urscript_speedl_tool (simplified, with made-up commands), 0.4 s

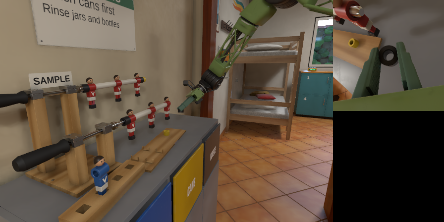R 59 238 986, -74 61 -29, -16 26 95, 27. Camera 1220, 0 24 97, 100 1 0

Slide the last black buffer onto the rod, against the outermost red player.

speedl(in_tool([0.097, 0.018, 0.003, 0.29, 0.13, 0.78]), a=5)
rq_move(214)
